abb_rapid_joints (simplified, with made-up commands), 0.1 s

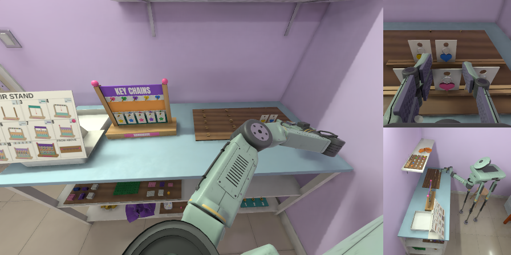R joints 51 97 112 61 144 84 75, 569 -714 87, 89 -30 -34, -32 -95 0, 45. Torso joints 613. Base. Head -21 42. Camera 234 -30 550, 70 -27 -66, -35 -94 0
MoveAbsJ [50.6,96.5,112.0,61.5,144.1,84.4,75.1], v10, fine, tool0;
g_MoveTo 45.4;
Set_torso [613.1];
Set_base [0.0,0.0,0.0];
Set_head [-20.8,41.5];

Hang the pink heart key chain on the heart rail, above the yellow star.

MoveAbsJ [50.3,97.5,111.6,61.9,143.5,84.7,75.8], v50, fine, tool0;
g_MoveTo 41.7;
Set_base [-0.1,0.0,0.0];
Set_head [-20.6,41.5];
